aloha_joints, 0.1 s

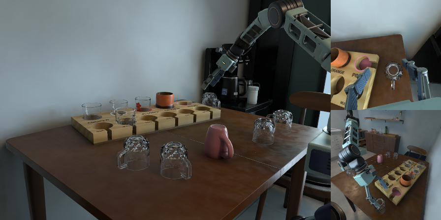R joints 22 53 -21 62 55 52 107, 725 -309 130, 57 12 -81, 20 -98 0, 106. Torso joints 240. Camera -81 898 373, 65 -71 -26, -73 -68 2
[0.382, 0.917, -0.370, 1.089, 0.959, 0.902, 1.870, 0.77, 0.240]

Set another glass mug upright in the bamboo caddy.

[0.404, 0.914, -0.341, 1.153, 1.025, 0.799, 1.824, 0.77, 0.240]
